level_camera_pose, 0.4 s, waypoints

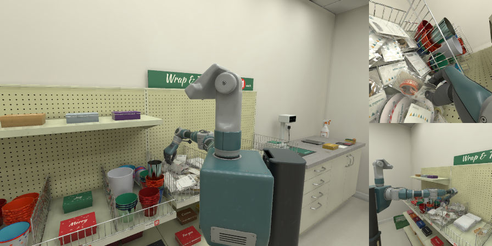R -100 459 1222, -11 98 18, -62 8 -78, 1, tips 15 39 124, 23 56 126, 7 54 125, -10 41 65, -21 39 59. Camera 616, 0 14 99, 100 0 0
R475615555489598518438508422001t500500500i500500500m500500500r500500500l500500500

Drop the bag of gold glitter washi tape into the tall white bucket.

R474615554486598515445505417000t500501500i500499499r500500499
